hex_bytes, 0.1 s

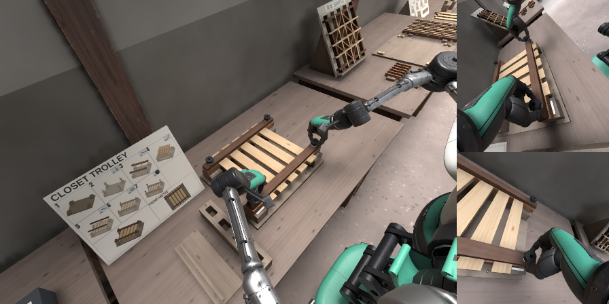R 276 627 607, -2 100 0, -42 0 91, 13, tips 15 28 124, 15 66 125, 6 44 63, -10 41 57, -22 41 51. L 26 627 375, 0 100 -1, -58 -1 -82, 13, tips 15 -28 124, 16 -67 125, 6 -43 64, -10 -41 57, -21 -40 52. Base. Camera 758, -7 73 68, 99 10 0

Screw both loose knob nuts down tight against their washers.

8008008007F9808AA3FFF80080080080080080080080080080281D7F37F78157EC7FA7FE800803807AA6FFF800800800800800800800800800800800800800800800800800800
